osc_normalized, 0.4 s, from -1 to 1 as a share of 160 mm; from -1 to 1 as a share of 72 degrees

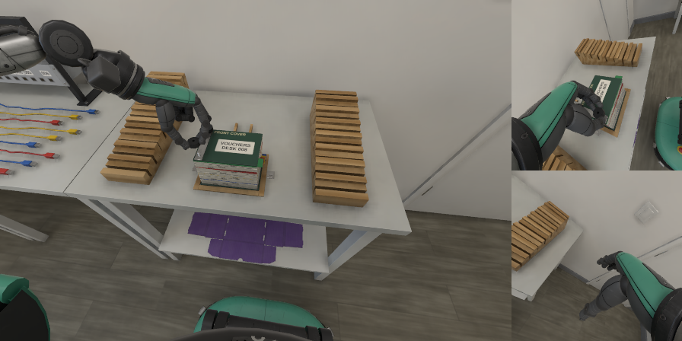R 395 -404 261, 2 1 -100, 100 0 2, 96, tips 15 -12 123, 21 106 124, 4 106 125, -13 107 122, -28 104 102. L 421 188 162, -17 -12 -98, -70 71 4, 18, tips 15 -31 124, 24 -62 125, 6 -64 125, -10 -43 56, -22 -42 51. Base. Head 8 45. Camera 133 11 465, 59 10 -80, 14 -99 -2

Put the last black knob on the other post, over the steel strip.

[0.004, 0.000, -0.002, 0.000, 0.000, 0.000, -1.00, 0.000, 0.000, 0.000, 0.000, 0.000, 0.000, 0.000, 0.000, 0.000, 0.000, 0.000, 0.000, 0.000, 0.000, 0.000, 0.004, 0.000, -0.002, 0.000, 0.000, 0.000, 0.94, 0.000, 0.000, 0.000, 0.000, 0.000, 0.000, 0.000, 0.000, 0.000, 0.000, 0.000, 0.000, 0.000, 0.000, 0.000, 0.017, 0.000, 0.000, 0.000, 0.000]
